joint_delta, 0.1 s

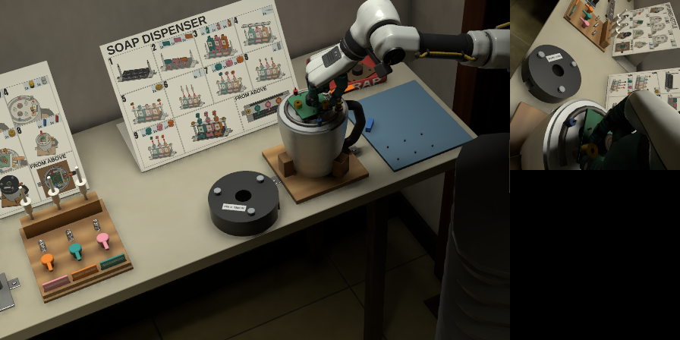R joints -7 46 126 38 -72 1, 413 -346 1002, 6 -16 -99, 92 38 0, 4, tips 15 34 124, 16 60 125, 7 45 64, -10 42 56, -22 41 51. Torso joints 452. Base. Camera 202 1001 2150, 19 -69 -70, -98 -20 -7

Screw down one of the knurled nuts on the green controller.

R538374505335386575496t501505499i501495499m500499500r500500500l500501500
